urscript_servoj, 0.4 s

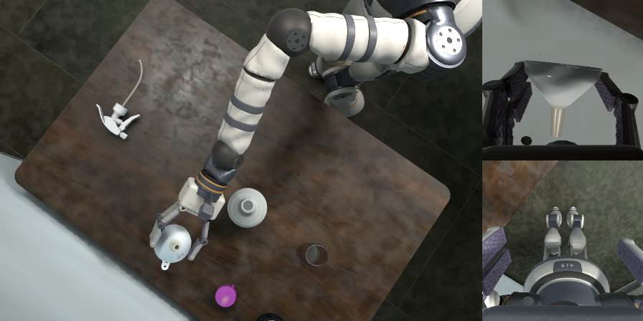R joints 156 9 92 85 -43 -101 82, 281 17 343, 0 0 -100, 0 -100 0, 120. L joints 126 -14 -48 85 35 16 -130, 602 509 137, 62 70 -34, -78 51 -37, 77. Torso joints 402. Camera 464 515 1252, -3 -14 -99, -99 16 0
servoj([2.7205, 0.1559, 1.6030, 1.4913, -0.7463, -1.7668, 1.4358]) # right
rq_move(0) # right
servoj([2.2032, -0.2476, -0.8305, 1.4898, 0.6090, 0.2711, -2.2758]) # left
rq_move(90) # left
set_torso([0.402])

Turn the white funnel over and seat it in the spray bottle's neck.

servoj([2.7255, 0.1556, 1.6053, 1.4900, -0.7461, -1.7684, 1.4369]) # right
servoj([2.3535, -0.2475, -0.6839, 1.6045, 0.9526, 0.4162, -2.0772]) # left
rq_move(100) # left
